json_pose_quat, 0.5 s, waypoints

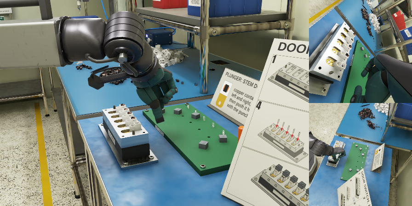R 746 -197 89, 35 -14 -93, 35 94 -1, 10, tips 17 28 104, 17 68 105, 6 37 87, -9 31 78, -18 32 70. Base. Camera 504 -839 368, 31 89 -34, 94 -34 -4
{"arm": {"position": [0.746, -0.197, 0.089], "rotation": [0.186, 0.172, 0.967, -0.038], "gripper": 0.010, "thumb": [0.017, 0.028, 0.104], "index": [0.017, 0.068, 0.105], "middle": [0.006, 0.037, 0.087], "ring": [-0.009, 0.031, 0.078], "little": [-0.018, 0.032, 0.070]}, "base": [0.000, 0.000, 0.000]}

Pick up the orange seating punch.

{"arm": {"position": [0.844, -0.254, 0.094], "rotation": [0.217, 0.539, 0.799, -0.154], "thumb": [0.017, 0.027, 0.104], "index": [0.017, 0.069, 0.105], "middle": [0.006, 0.036, 0.086], "ring": [-0.009, 0.031, 0.077]}}
